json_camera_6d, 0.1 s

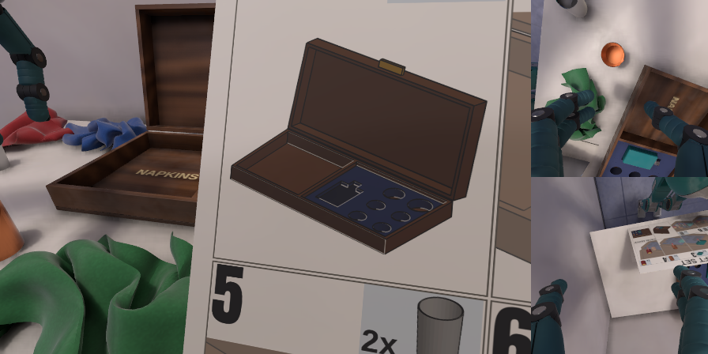R 436 -232 -143, 0 88 48, -95 -14 26, 126, tips 0 -75 146, 12 74 147, -12 74 147. L -233 -54 229, 0 88 47, -12 -47 88, 61, tips 0 39 146, 12 -39 146, -12 -39 146. Base. Head 17 29. Camera 204, 0 -88 -48
{"right": {"position": [0.436, -0.232, -0.143], "rotation": [-0.298, 0.457, -0.838, -0.955, -0.142, 0.262], "gripper": 0.126, "thumb": [0.000, -0.075, 0.146], "index": [0.012, 0.074, 0.147], "middle": [-0.012, 0.074, 0.147]}, "left": {"position": [-0.233, -0.054, 0.229], "rotation": [-0.993, 0.055, -0.101, -0.115, -0.469, 0.876], "gripper": 0.061, "thumb": [0.000, 0.039, 0.146], "index": [0.012, -0.039, 0.146], "middle": [-0.012, -0.039, 0.146]}, "base": [0.000, 0.000, 0.000], "head": [0.301, 0.498]}

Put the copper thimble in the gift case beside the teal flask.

{"right": {"position": [0.435, -0.232, -0.143], "rotation": [-0.298, 0.457, -0.838, -0.955, -0.141, 0.262], "gripper": 0.126, "thumb": [0.000, -0.075, 0.146], "index": [0.012, 0.074, 0.147], "middle": [-0.012, 0.074, 0.147]}, "left": {"position": [-0.252, -0.053, 0.221], "rotation": [-0.963, 0.128, -0.237, -0.269, -0.455, 0.849], "gripper": 0.061, "thumb": [0.000, 0.039, 0.146], "index": [0.012, -0.038, 0.146], "middle": [-0.012, -0.038, 0.146]}, "base": [0.000, 0.000, 0.000], "head": [0.299, 0.497]}
